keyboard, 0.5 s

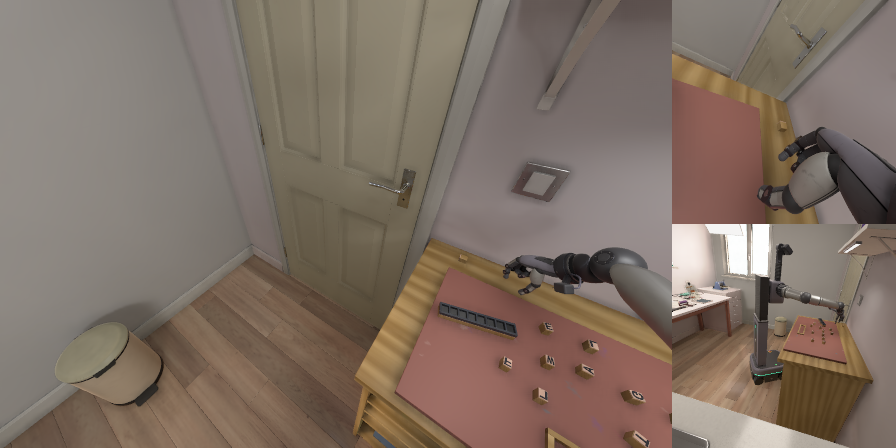R 467 516 373, -12 99 -2, -25 -1 97, 23, tips 13 14 104, 13 64 105, 6 37 62, -8 34 55. Base. Head 0 40. Camera 1442, 0 64 76, 100 0 0

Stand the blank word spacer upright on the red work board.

> a44 f26 w99 i16 q30 l22 index -1 1 0
